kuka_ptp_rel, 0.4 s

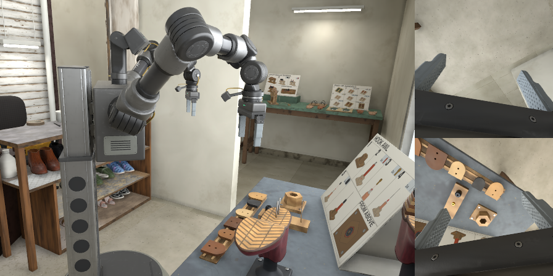R joints -24 137 34 110 -74 39 140, 443 -409 1042, 0 0 -100, 0 100 0, 110. L joints -32 135 40 116 -71 32 148, 446 385 989, 0 0 -100, 0 100 0, 110. Torso joints 601. Base. Camera 24 -1283 1281, 29 92 -25, 96 -29 4

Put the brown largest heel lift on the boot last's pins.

R: PTP_REL {A1 4.32, A2 -1.05, A3 -4.38, A4 3.44, A5 1.91, A6 0.07, A7 -6.83}
R: GRIP(90.0)
L: PTP_REL {A1 0.19, A2 -0.14, A3 0.08, A4 0.38, A5 -0.05, A6 -0.08, A7 0.25}
